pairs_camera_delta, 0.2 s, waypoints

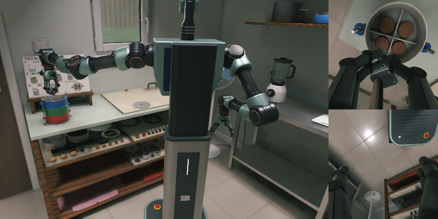R 351 164 1397, -3 93 38, -100 0 -8, 126, tips 0 -75 146, 12 74 147, -12 74 147. L -696 -105 1412, -3 93 37, 41 -32 85, 0, tips 0 6 142, 12 -8 144, -12 -8 144. Base. Camera 1465, 3 -93 -38

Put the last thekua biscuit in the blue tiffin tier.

R: position x=+0 y=+0 z=+0 index index_x=+0 index_y=+0 index_z=+0 middle middle_x=+0 middle_y=+0 middle_z=+0 | L: position x=+2 y=+1 z=+0 rotation rx=+0.6 ry=-18.2 rz=-7.3 grip=+4 thumb thumb_x=+0 thumb_y=+4 thumb_z=+3 index index_x=+0 index_y=-2 index_z=+2 middle middle_x=+0 middle_y=-2 middle_z=+2 | base forward=+0 left=+0 turn_left=+0.0
